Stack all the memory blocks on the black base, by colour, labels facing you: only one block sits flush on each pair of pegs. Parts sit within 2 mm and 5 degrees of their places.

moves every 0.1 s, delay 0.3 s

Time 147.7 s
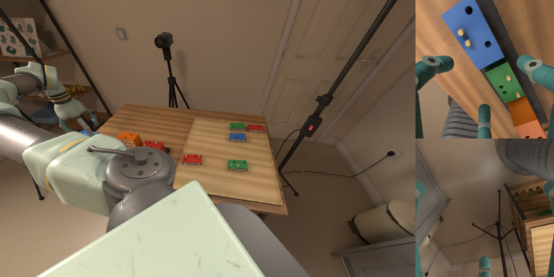C545 R596570222500600500442500582142t500418647i571541647m429541647e621535161 L366604369500600501515499599085t500551647i543475647m457474647e387536303 E555545

L576499487
L575502486499499499500
L576503487499498499500e501506512
L576506487e501511518
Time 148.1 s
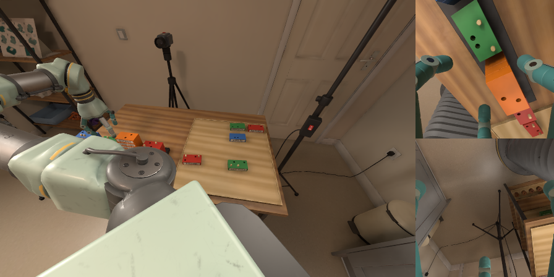C545 R596570222500600500442500582142t500418647i571541647m429541647e621535162 L393601365500600501514499599086t500551647i544474646m456474647e386532295 E555545

L576507487
L575508487500499499500
L575508487
L575510487500498499500e516518550
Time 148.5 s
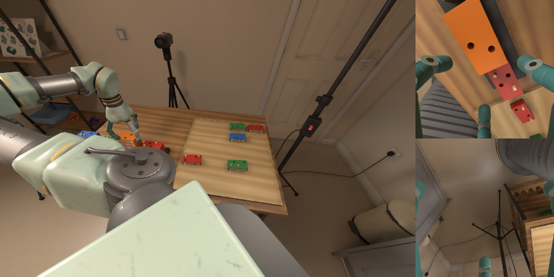C545 R595570222500600500442500582142t500418647i571541647m429541647e621535162 L420603361500600500512500599086t500551647i544474646m456474647e386533299 E555545

L575511487e522521557
L575512487500498499500e530523563
L574512487e538522566
L574513487
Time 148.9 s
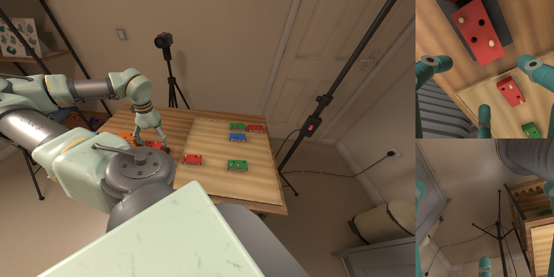C545 R595570222500600500442500582142t500418647i571541647m429541647e621535161 L447606356500600501510499599086t500551647i544474646m456474647e390537313 E555545

L574514487499499499500
L574515486499498499500
L574515486
L573516487500498500500
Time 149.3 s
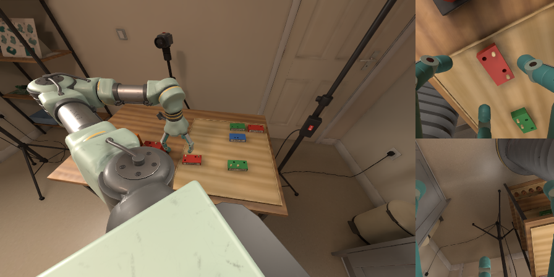C545 R595570222500600500442500582142t500418647i571541647m429541647e621535161 L474612352500600501509499600086t500551647i544474646m456474647e403545336 E555545

L573517487
L573519487
L571519487501499499500
L563518488
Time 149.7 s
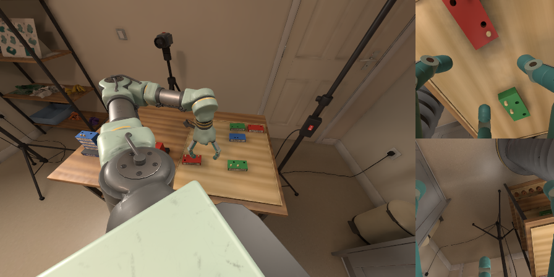C545 R595570222500600500442500582142t500418647i571541647m429541647e620535161 L500618348500600500507500600086t500551647i544474646m456474647e427554357 E555545

L553516490500499499500
L539513492
L528509494
L515505497
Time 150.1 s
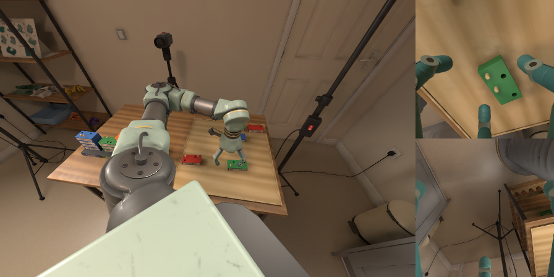C545 R595570222500600500442500582142t500418647i571541647m429541647e620535161 L525625344500600500506500600086t500551647i544474646m456474647e456563367 E555545

hold
hold
hold
L499509499501499500500t500496499i497502500m503502499
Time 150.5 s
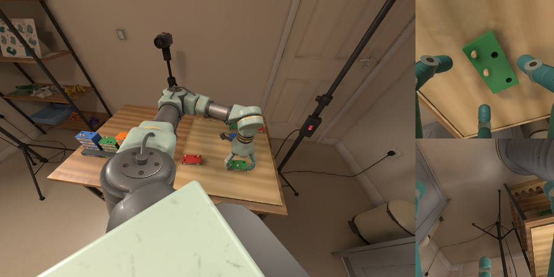C545 R595570222500600500442500582142t500418647i571541647m429541647e620535161 L534628342500600499505501600086t500551647i544474646m456474647e468568368 E555545

L499518499t500497499i496503500
L499523499t500495499i493504499m506504499e502508499
L499519500t500498500i498501500m502501500
L499512500i501500500m500500501
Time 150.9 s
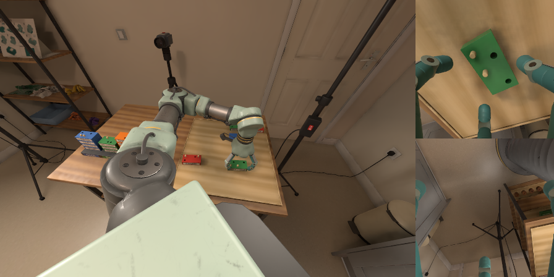C545 R595570222500600500442500582142t500418647i571541647m429541647e620535161 L535630342500600500505500600082t500549646i542475646m458475646e469568368 E555545

hold
hold
hold
Lt500496500i496502500m504502499
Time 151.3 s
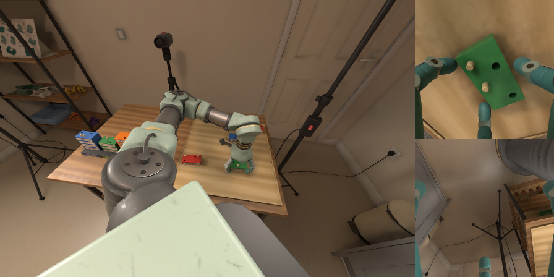C545 R595570222500600500442500582142t500418647i571541647m429541647e620535161 L534637342500600500504500600076t500547646i540477646m460477647e469571367 E555545

Lt500488500i490506500m510506499
Lt500488500i490506500m510506500
L499497499t500498500i497502500m503502500
L499490499t500497499i497503499m504503499
L497482500m503503499
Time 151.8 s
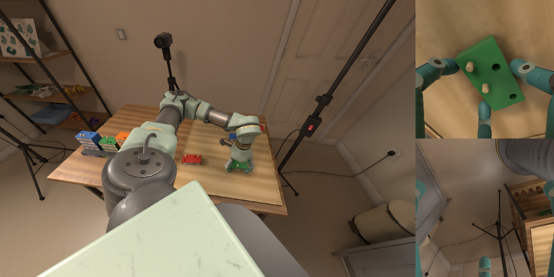C545 R595570222500600500442500582142t500418647i571541647m429541647e620535161 L534637342500600500504500600064t500540646i535480646m465480646e469571367 E555545

L486475502t500493499i496504499m504504499
L472471504500501500500m503504499
L453470506
L440470509t500494499m502504499
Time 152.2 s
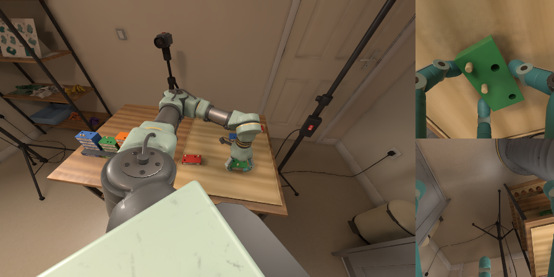C545 R595570222500600500442500582142t500418647i571541647m429541647e620535161 L534633342500600500504500600060t500540646i532481646m469481646e469570368 E555545

L430472510500501500500
L428474511500502500500i498505500m502505500
L428476511
L428478511
